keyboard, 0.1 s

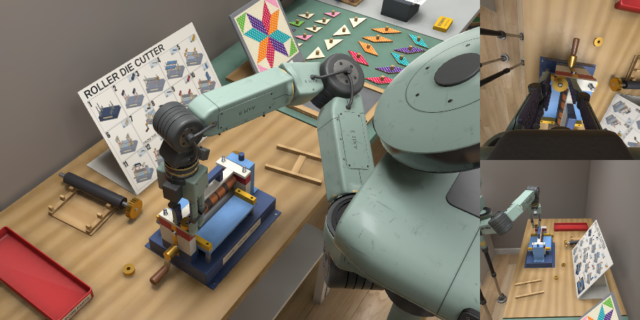R -104 843 720, 0 100 0, -89 0 46, 33. Base. Camera 1022, 0 68 73, 100 -1 0

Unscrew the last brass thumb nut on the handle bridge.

-
